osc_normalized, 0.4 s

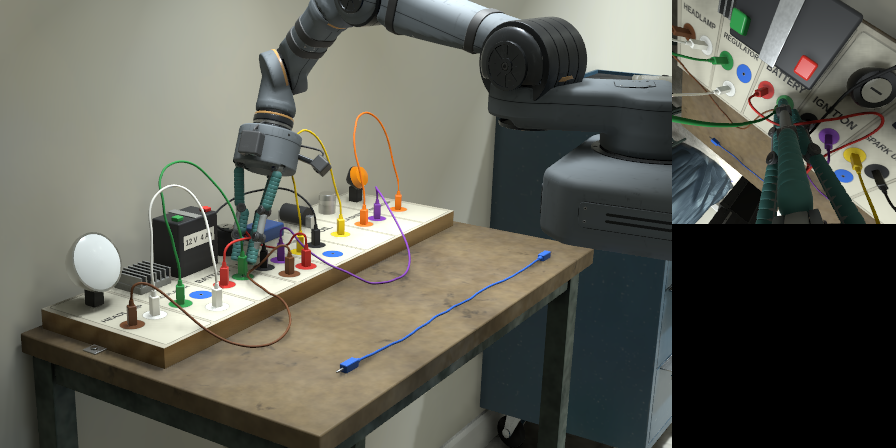R 648 27 61, -4 45 -89, 90 -36 -23, 14. Base. Camera -179 1340 585, 44 -85 -29, -89 -46 1

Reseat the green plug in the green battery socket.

[0.007, 0.004, 0.022, -0.001, 0.000, -0.001, 0.54, 0.000, 0.000, 0.000]
